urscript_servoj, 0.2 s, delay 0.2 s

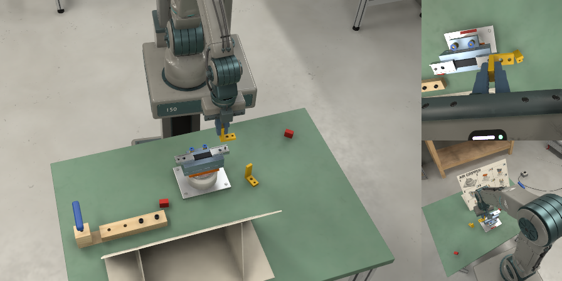R joints -1 5 7 129 0 46 4, 407 46 191, -1 1 -100, -5 100 1, 8. Torso joints 505. Base. Camera 1357 -195 1292, -63 14 -76, 19 98 3
servoj([-0.0168, 0.0916, 0.1143, 2.2464, 0.0019, 0.8079, 0.0771])
rq_move(236)
set_torso([0.505])
set_base([0.000, 0.000, 0.0000])

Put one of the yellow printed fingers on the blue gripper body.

servoj([0.0208, 0.1426, 0.0917, 2.2200, -0.0144, 0.7759, -0.0420])
rq_move(255)
set_base([0.000, 0.000, 0.0001])
